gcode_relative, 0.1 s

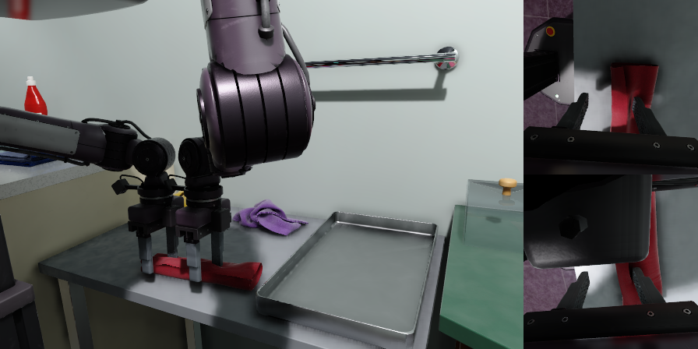R 282 -34 764, -7 0 -100, 100 0 -7, 62. L 282 76 757, -7 0 -100, 100 -1 -7, 62. Base. Camera -257 -432 1104, 86 44 -25, 44 -90 -4

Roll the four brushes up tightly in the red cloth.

T1 G91 G1 X-4.5 Y0.2 Z-0.4 A0.0 B0.0 C0.0 S61.6
T2 G91 G1 X-4.6 Y0.2 Z-0.1
